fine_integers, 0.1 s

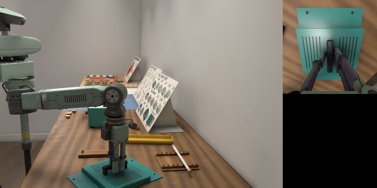R 834 -220 50, 0 0 -100, 85 -52 0, 27. Base. Camera 1209 -1003 473, -34 92 -20, 94 35 2
83441,-22036,5000,27423,15314,27,2711,0,0,0

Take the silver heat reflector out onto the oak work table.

83438,-22033,4954,27414,15315,25,3427,11,3,-1
